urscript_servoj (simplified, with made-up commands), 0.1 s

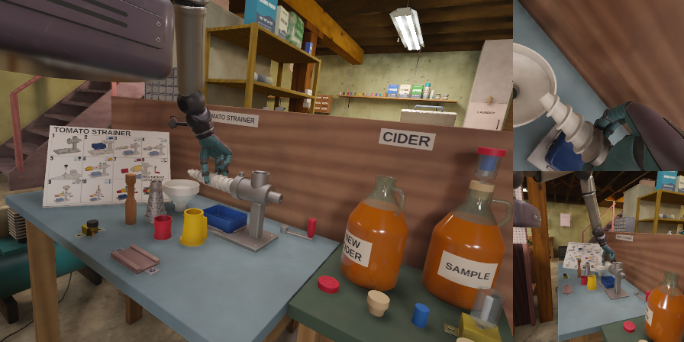R joints -26 70 6 82 -72 30 86, 568 212 897, -22 -27 -94, 97 1 -24, 36, tips 16 20 124, 25 70 126, 6 72 125, -10 42 56, -22 42 51. Torso joints 901. Camera -37 -335 1110, 82 53 -21, 56 -82 9
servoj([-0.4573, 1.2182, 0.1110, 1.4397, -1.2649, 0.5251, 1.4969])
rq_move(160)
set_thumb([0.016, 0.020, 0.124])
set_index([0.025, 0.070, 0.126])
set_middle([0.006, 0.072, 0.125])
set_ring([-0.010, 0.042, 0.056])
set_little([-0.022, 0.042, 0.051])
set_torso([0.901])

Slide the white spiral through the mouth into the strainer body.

servoj([-0.4489, 1.2100, 0.0958, 1.4623, -1.2860, 0.5036, 1.5148])
rq_move(199)
set_thumb([0.020, 0.061, 0.108])
set_index([0.021, 0.046, 0.118])
set_middle([0.006, 0.048, 0.116])
set_ring([-0.010, 0.042, 0.057])
set_little([-0.021, 0.041, 0.052])
